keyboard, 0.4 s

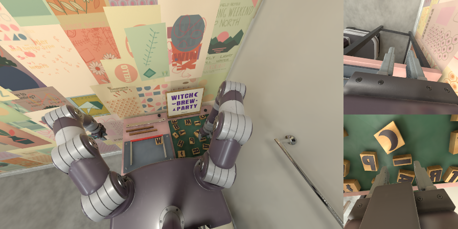R 246 816 371, 0 100 0, 97 0 25, 58. L -508 802 364, 0 100 0, -21 0 98, 28. Base. Head -12 54. Camera 888, 0 81 58, 100 0 0

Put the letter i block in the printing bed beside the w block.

R> d7 e2
